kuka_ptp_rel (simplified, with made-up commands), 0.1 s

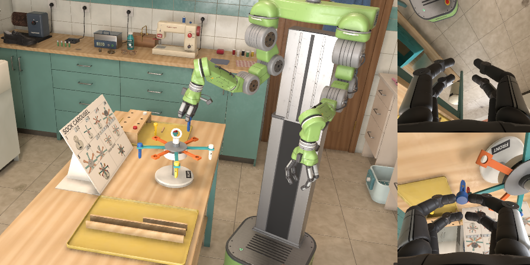R joints 20 -35 87 66 43 -142 18, 420 -376 1080, 6 -24 -97, 97 22 0, 18, tips 19 -19 131, 18 15 131, -18 9 130, -18 -10 130. L joints 0 -20 92 25 41 -120 -64, 505 196 1003, 0 0 -100, 27 96 0, 35, tips 18 26 147, 18 -25 147, -18 -26 147, -18 26 147. Torso joints 837. Base. Camera 1868 487 1809, -79 -43 -43, -50 86 7

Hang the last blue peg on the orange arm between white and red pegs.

R: PTP_REL {A1 -2.69, A2 1.88, A3 -0.50, A4 -1.21, A5 1.01, A6 -1.94, A7 6.22}
R: GRIP(2.3)
L: PTP_REL {A1 -0.02, A2 -0.11, A3 0.08, A4 0.05, A5 0.00, A6 -0.01, A7 0.02}
